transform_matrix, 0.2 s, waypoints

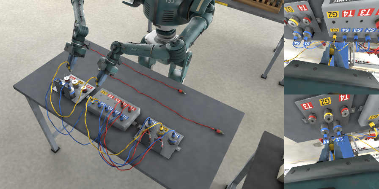R 541 -302 170, 63 2 -78, -4 100 -1, 16. L 546 -90 173, 61 -20 -77, 31 95 1, 16. Base. Camera 1171 571 1069, -57 -35 -74, -55 83 3
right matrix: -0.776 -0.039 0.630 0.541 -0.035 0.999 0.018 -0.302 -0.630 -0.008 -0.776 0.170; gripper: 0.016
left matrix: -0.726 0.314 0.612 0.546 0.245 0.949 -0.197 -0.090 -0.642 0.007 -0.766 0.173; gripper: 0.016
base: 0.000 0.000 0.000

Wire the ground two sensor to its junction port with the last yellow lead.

right matrix: -0.773 -0.032 0.634 0.536 -0.029 0.999 0.015 -0.299 -0.634 -0.007 -0.773 0.138; gripper: 0.000
left matrix: -0.726 0.314 0.612 0.540 0.245 0.949 -0.197 -0.096 -0.643 0.007 -0.766 0.141; gripper: 0.000
